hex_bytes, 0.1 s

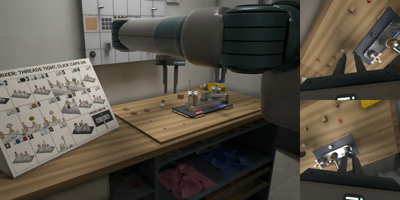R 328 258 1160, 1 100 0, 100 -1 6, 17. L 92 296 1112, 1 100 0, 98 -1 -18, 31. Base. Camera 398, 0 29 96, 100 0 0

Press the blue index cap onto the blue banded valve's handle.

8017F0819800800800FFF7FB800803800800800C21800800800
